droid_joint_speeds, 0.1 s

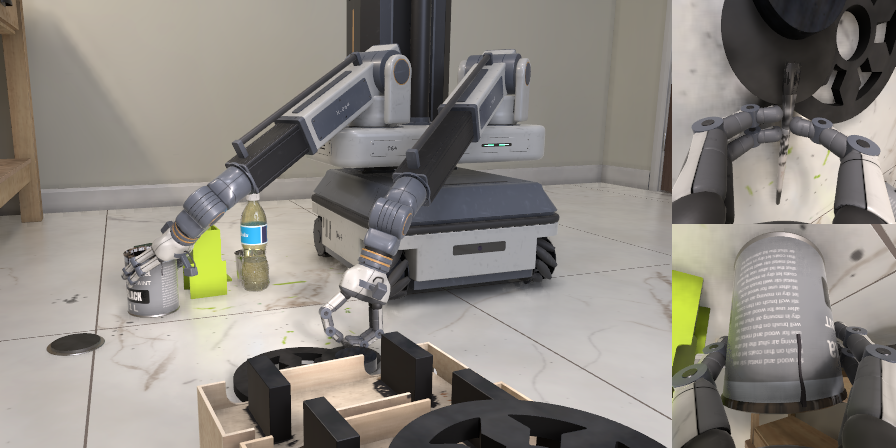R joints 64 61 143 -54 -65 17, 112 -718 87, -62 -42 -67, 56 -83 0, 106, tips 0 -65 146, 12 58 147, -12 58 147. L joints -49 66 270 16 -46 122, 485 -407 21, 9 -41 -91, -15 -91 39, 6, tips 0 14 129, 12 -9 131, -12 -9 130. Torso joints 12. Camera 1467 -764 454, -93 32 -20, 33 94 0

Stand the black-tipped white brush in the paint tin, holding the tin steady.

[0.00, 0.00, 0.000, 0.00, 0.00, 0.00, 0.29, 0.000, 0.045, 0.005, 0.000, -0.039, 0.013, 0.000, -0.040, 0.013, 0.00, 0.00, 0.000, 0.00, 0.00, 0.00, 1.00, 0.000, 0.000, 0.000, 0.000, 0.000, 0.000, 0.000, 0.000, 0.000, 0.000]
